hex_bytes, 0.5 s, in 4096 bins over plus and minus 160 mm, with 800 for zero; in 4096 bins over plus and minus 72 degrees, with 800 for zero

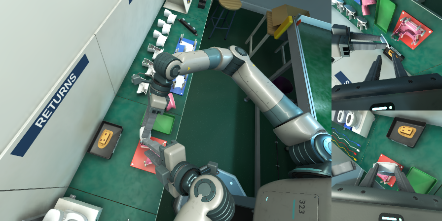R -9 569 188, -23 81 -54, -8 53 84, 53. L 5 502 104, -48 71 51, 20 65 -73, 34. Base. Camera 699, 11 90 43, 99 -13 0

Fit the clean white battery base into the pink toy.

90961484F7EE845B07AA2800800800800800800BC8800800800
